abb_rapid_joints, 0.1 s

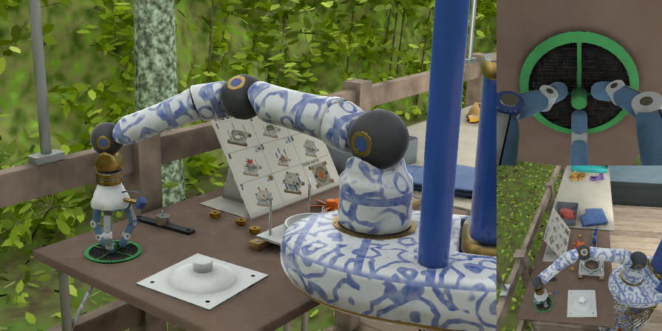R joints -151 -80 -127 54 -58 68 -31, 673 -86 23, 0 -1 -100, 68 73 0, 29, tips 0 -22 147, 20 11 147, -19 11 147. Torso joints 579. Base. Camera -105 1331 665, 29 -92 -27, -95 -30 0
MoveAbsJ [-151.3,-79.7,-127.2,53.8,-58.1,68.1,-31.5], vmax, fine, tool0;
g_MoveTo 28.7;
Set_thumb [0.0,-22.4,146.8];
Set_index [19.6,11.5,146.7];
Set_middle [-19.0,11.0,146.7];
Set_torso [579.3];
Set_base [0.0,0.0,0.0];

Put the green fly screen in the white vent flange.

MoveAbsJ [-151.2,-79.7,-127.1,53.9,-58.1,68.1,-31.5], vmax, fine, tool0;
g_MoveTo 19.8;
Set_thumb [0.0,-16.4,146.8];
Set_index [15.6,8.5,146.7];
Set_middle [-15.0,8.1,146.7];
Set_base [-0.2,-0.1,0.0];
